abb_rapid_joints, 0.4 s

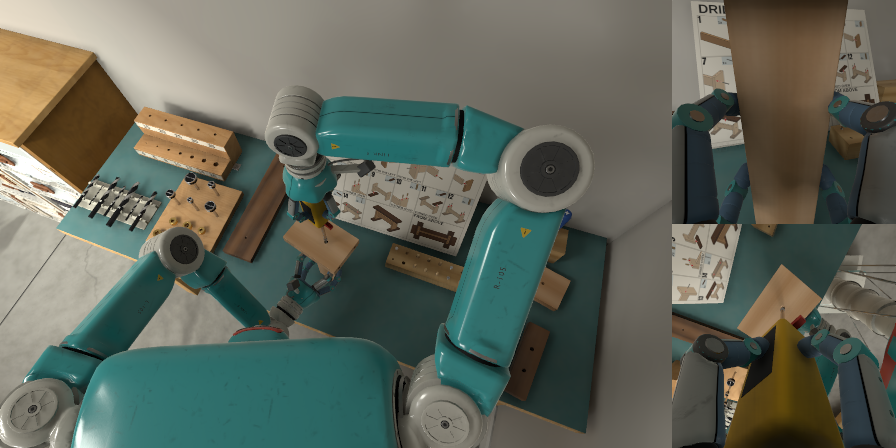R joints 119 52 -82 106 -55 89 124, 358 -106 430, 0 0 -100, -69 72 0, 34, tips 0 -24 121, 23 0 121, 0 23 121, -24 0 121. L joints 79 -1 -129 99 -28 -95 -89, 369 -95 121, 78 -62 0, -44 -55 71, 79, tips 0 47 123, 45 0 122, 0 -45 122, -48 0 123. Torso joints 569. Base. Camera 28 -166 1025, 44 4 -90, -4 -100 -7
T_ROB_R: MoveAbsJ [119.3,52.3,-81.8,106.2,-55.4,89.4,124.0], vmax, fine, tool0;
T_ROB_R: g_MoveTo 34.3;
T_ROB_R: Set_thumb [0.0,-24.5,121.0];
T_ROB_R: Set_index [23.5,0.0,121.3];
T_ROB_R: Set_middle [0.0,23.3,121.4];
T_ROB_R: Set_ring [-24.3,0.0,121.2];
T_ROB_L: MoveAbsJ [79.0,-0.6,-129.1,99.3,-28.3,-95.3,-89.3], vmax, fine, tool0;
T_ROB_L: g_MoveTo 79.2;
T_ROB_L: Set_thumb [0.0,47.5,122.6];
T_ROB_L: Set_index [45.1,0.0,122.4];
T_ROB_L: Set_middle [0.0,-45.2,122.5];
T_ROB_L: Set_ring [-47.6,0.0,122.6];
Set_torso [569.2];
Set_base [0.0,0.0,0.0];

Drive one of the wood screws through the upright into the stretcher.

T_ROB_R: MoveAbsJ [118.4,52.1,-82.5,107.2,-56.1,88.3,124.5], vmax, fine, tool0;
T_ROB_R: g_MoveTo 19.6;
T_ROB_R: Set_thumb [0.0,13.5,91.3];
T_ROB_R: Set_index [-24.4,0.0,72.5];
T_ROB_R: Set_middle [1.0,-24.7,71.7];
T_ROB_R: Set_ring [22.8,0.5,73.7];
T_ROB_L: MoveAbsJ [79.1,-0.6,-129.0,99.4,-28.2,-95.3,-89.5], vmax, fine, tool0;
T_ROB_L: g_MoveTo 64.0;
T_ROB_L: Set_thumb [0.0,7.4,109.6];
T_ROB_L: Set_index [-13.9,-8.0,83.4];
T_ROB_L: Set_middle [8.0,14.8,83.5];
T_ROB_L: Set_ring [5.4,-7.0,96.6];
